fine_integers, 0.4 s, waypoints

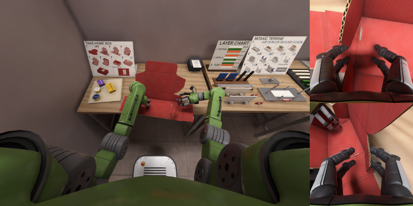R 554 -190 56, 23 77 -59, 85 -46 -26, 31, tips 18 -23 146, 18 25 147, -18 24 146, -18 -23 147. L 525 97 22, 17 -1 -99, -6 -100 0, 60, tips 18 38 147, 18 -38 147, -18 -39 147, -18 36 147. Base. Head 0 57. Camera 99 -2 721, 54 0 -84, 0 -100 0
55435,-18998,5579,-20789,-10655,-8215,3132,1834,-2270,14649,1842,2462,14699,-1842,2402,14636,-1842,-2343,14673,52496,9735,2153,31263,-939,2714,5974,1839,3759,14681,1842,-3814,14685,-1842,-3869,14693,-1842,3613,14660,0,0,0,14,10017

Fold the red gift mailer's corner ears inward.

51287,-17256,5866,-18858,-14543,-8894,2847,1838,-2216,14652,1842,2162,14600,-1842,2324,14614,-1842,-2408,14650,52357,9844,1055,31228,-955,2718,6016,1839,3767,14679,1842,-3848,14688,-1842,-3569,14783,-1842,3215,14656,3,-1,0,18,10017
